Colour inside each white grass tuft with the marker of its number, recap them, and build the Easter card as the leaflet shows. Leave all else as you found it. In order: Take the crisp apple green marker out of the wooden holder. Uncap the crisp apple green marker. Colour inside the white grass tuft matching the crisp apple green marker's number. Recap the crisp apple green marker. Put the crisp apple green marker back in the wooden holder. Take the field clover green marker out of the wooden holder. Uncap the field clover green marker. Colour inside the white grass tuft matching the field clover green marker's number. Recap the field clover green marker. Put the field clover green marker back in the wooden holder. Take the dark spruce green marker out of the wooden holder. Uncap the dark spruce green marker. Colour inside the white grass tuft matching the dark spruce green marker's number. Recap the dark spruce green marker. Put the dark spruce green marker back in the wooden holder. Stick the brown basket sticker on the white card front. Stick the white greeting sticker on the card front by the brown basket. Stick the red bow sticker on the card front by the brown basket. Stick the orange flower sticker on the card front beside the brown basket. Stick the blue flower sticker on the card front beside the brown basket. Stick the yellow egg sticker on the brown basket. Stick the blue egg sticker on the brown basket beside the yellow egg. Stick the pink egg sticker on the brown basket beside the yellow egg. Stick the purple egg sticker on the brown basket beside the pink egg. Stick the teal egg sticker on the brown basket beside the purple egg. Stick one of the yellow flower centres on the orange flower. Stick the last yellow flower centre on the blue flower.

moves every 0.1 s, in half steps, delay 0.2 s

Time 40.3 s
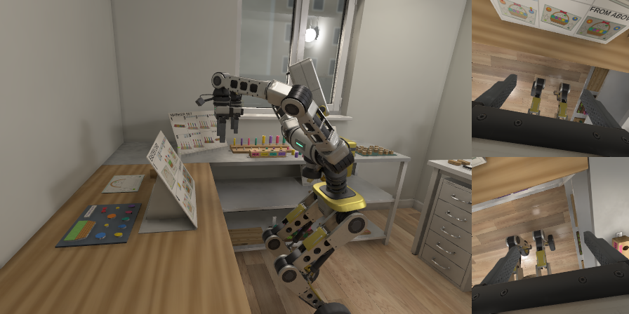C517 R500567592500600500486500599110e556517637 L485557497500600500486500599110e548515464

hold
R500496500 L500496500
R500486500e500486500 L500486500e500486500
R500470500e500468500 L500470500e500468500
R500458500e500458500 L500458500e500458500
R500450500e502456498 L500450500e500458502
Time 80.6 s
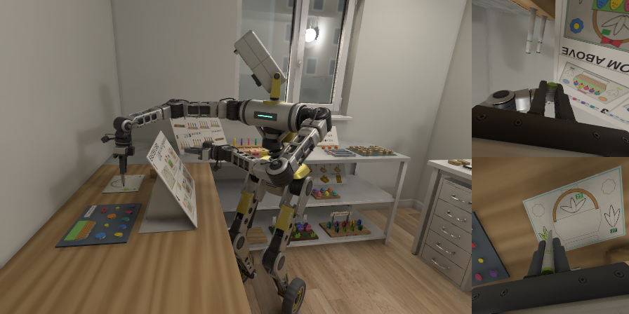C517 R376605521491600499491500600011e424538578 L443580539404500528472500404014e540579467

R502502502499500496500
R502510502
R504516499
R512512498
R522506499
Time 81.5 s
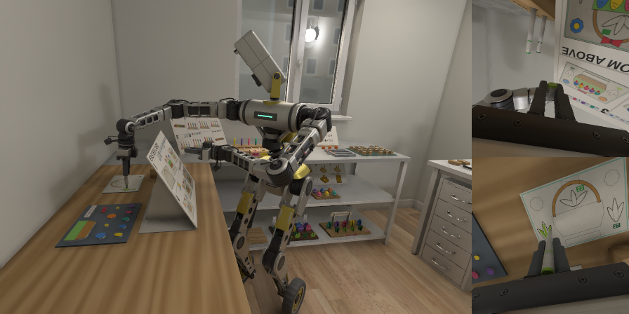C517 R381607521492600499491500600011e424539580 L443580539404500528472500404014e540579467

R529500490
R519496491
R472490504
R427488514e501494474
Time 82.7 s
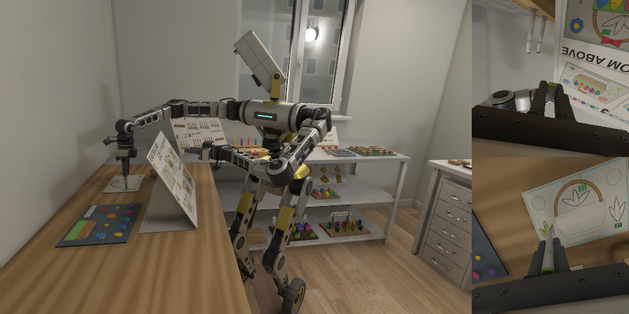C517 R381607519493600500491500600011e424538579 L443580539404500528472500404014e540579467

R489490493
R454488490
R446492489
R457498492
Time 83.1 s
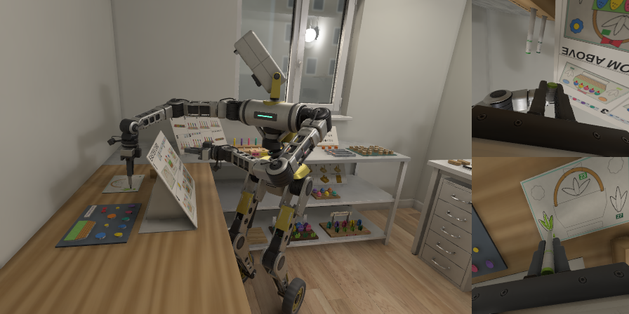C517 R381606519494600500491500600011e424538577 L443580539404500528472500404014e540579467

R475508493
R492516497
R509514505
R523506509
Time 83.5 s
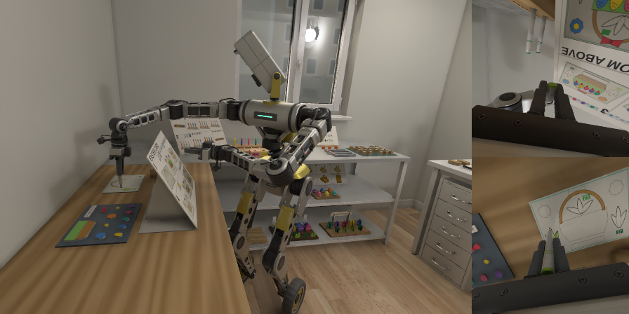C517 R374606517494600500491500600011e424540570 L443580539404500528472500404014e540579467

R530504512
R532504510
R531504508
R531502504
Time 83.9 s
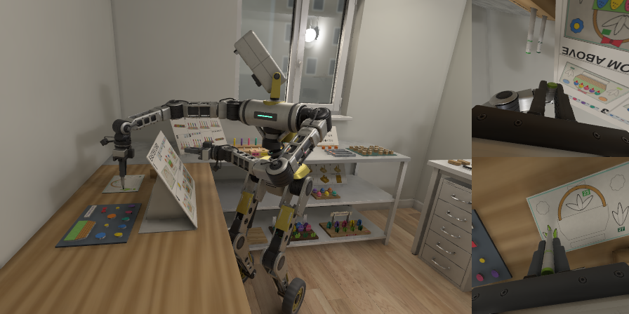C517 R378607518493600499491500600011e424539577 L443580539404500528472500404014e540579467

R531500502
R524496501
R490490497
R454486490
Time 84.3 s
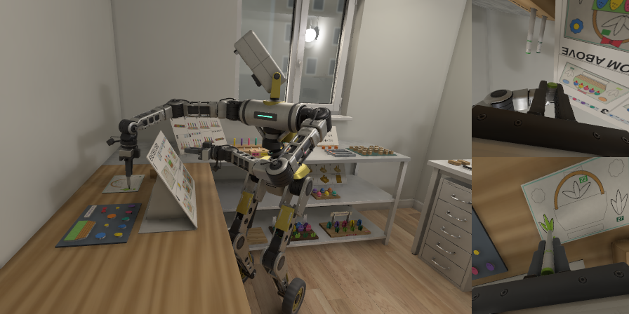C517 R385607519493600500491500600011e424538581 L443580539404500528472500404014e540579467

R446492487
R456500490
R475510495
R494516499
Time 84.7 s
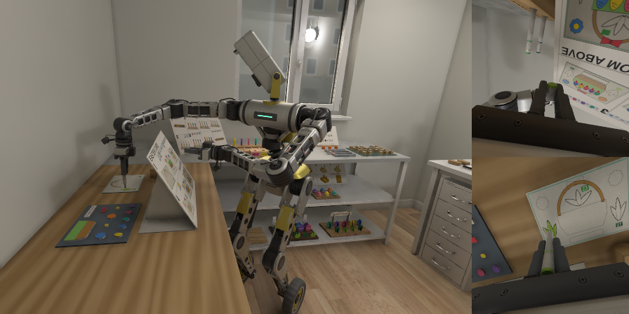C517 R376605517494600500491500600011e424539572 L443580539404500528472500404014e540579467

R512512500
R524504501
R531504502
R531504504
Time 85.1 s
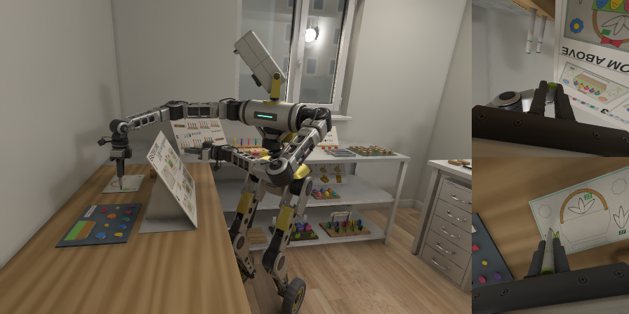C517 R376607517493600500491500600011e424539573 L443580539404500528472500404014e540579467

R531504506
R531502506
R531500506
R521496503
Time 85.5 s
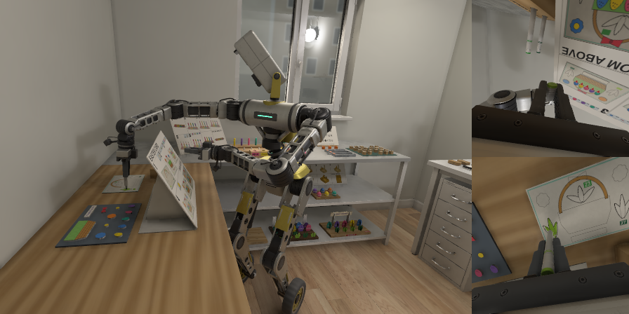C517 R382607517493600499491500600011e424539578 L443580539404500528472500404014e540579467

R484490488
R448488473
R456502475
R485514492
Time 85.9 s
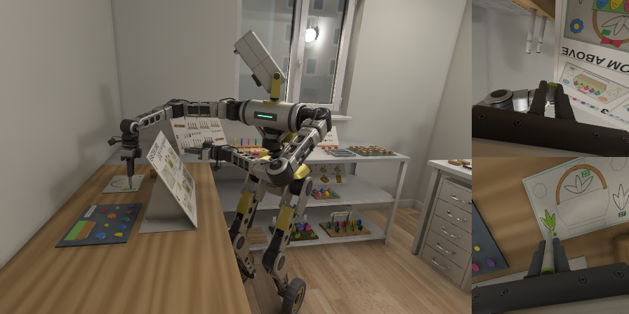C517 R382606516494600500491500600011e424539574 L443580539404500528472500404014e540579467

R505512509
R515504518e498490531
R519500522
R516496518
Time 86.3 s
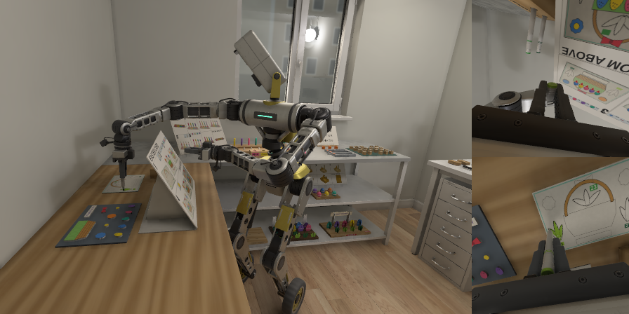C517 R379607515493600499491500600011e424539574 L443580539404500528472500404014e540579467

R495490495
R476488471
R480502472
R495514491
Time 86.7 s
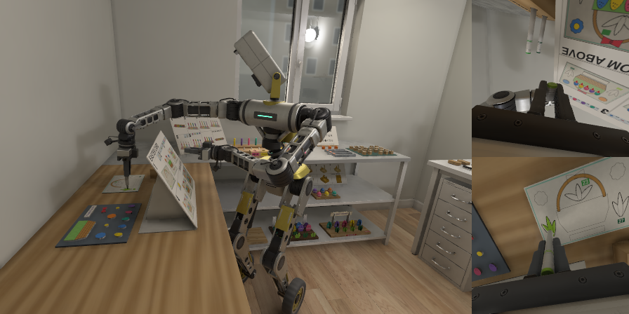C517 R380606516494600499491500600011e424538573 L443580539404500528472500404014e540579467

R509512505
R521504509
R526502515
R526502517
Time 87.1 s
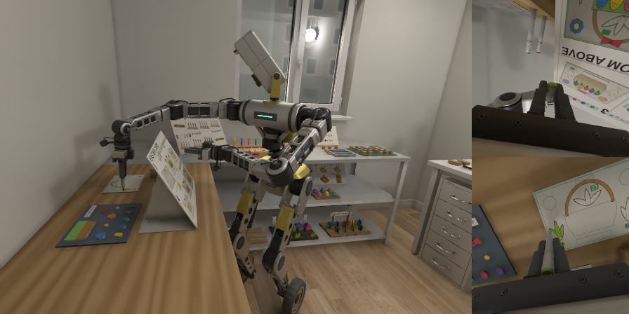C517 R380607514493600499491500600011e424539573 L443580539404500528472500404014e540579467

R525502519
R523502521
R521500521
R516494518
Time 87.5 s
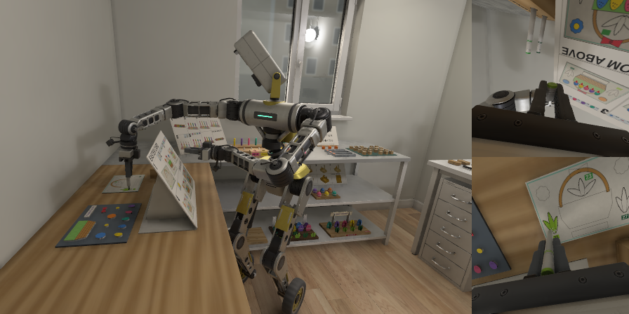C517 R385607518493600500491500600011e424538580 L443580539404500528472500404014e540579467

R495476509
R474462499
R477472497
hold
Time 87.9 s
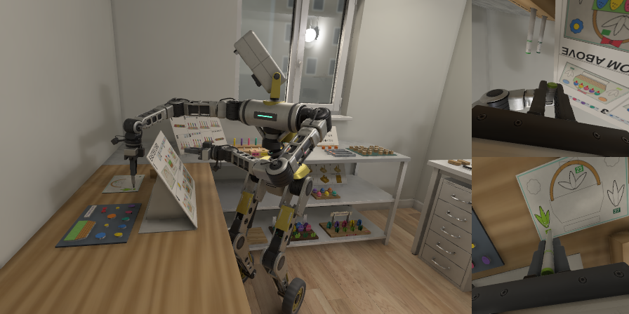C517 R386604521494600500491500600011e424536582 L443580539404500528472500404014e540579467

hold
R500500498
R498496500
R491480511
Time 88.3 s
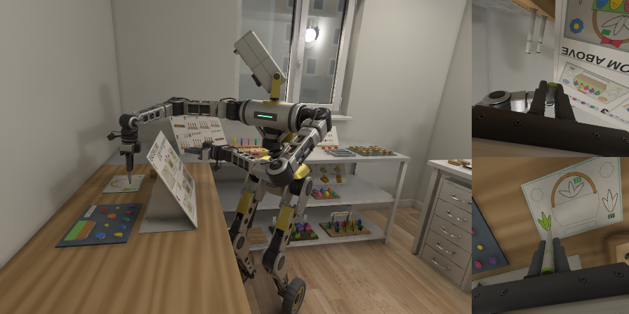C517 R384602520494600500491500600011e424536582 L443580539404500528472500404014e540579467

R486466520
R490474515
hold
hold
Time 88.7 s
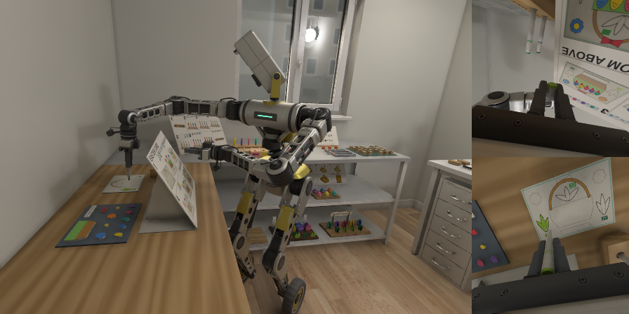C517 R382597523494600500491500600011e424535584 L443580539404500528472500404014e540579467

R500500500
R498502500
R496508499
R491518495
R485528492
